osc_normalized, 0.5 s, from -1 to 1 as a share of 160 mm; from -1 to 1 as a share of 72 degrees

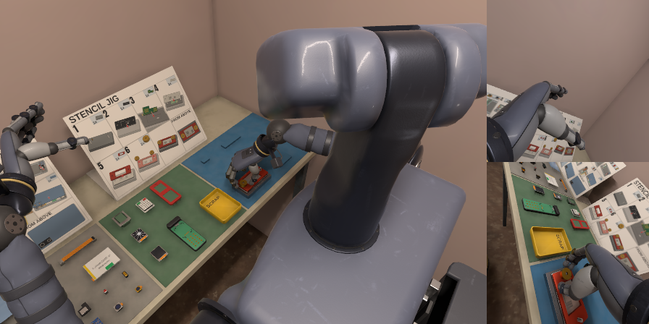R 446 -312 44, 0 -1 -100, 73 69 -1, 34, tips 14 22 124, 23 71 125, 7 71 125, -10 41 64, -22 39 58. L 586 74 441, 18 -98 -9, -95 -15 -29, 96, tips 15 12 123, 21 -106 124, 4 -106 125, -13 -107 122, -28 -104 102. Base. Camera -1 225 824, 46 -55 -70, -77 -64 0

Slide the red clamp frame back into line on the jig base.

[0.005, -0.005, -0.001, 0.004, -0.003, 0.757, 0.39, 0.005, 0.016, -0.003, 0.000, 0.000, 0.000, 0.000, -0.011, -0.004, 0.000, 0.000, 0.006, 0.005, -0.001, 0.007, 0.000, 0.000, 0.000, 0.000, 0.000, 0.000, -1.00, 0.000, 0.000, 0.000, 0.000, 0.000, 0.000, 0.000, 0.000, 0.000, 0.000, 0.000, 0.000, 0.000, 0.000, 0.000, 0.000, 0.000, 0.000]
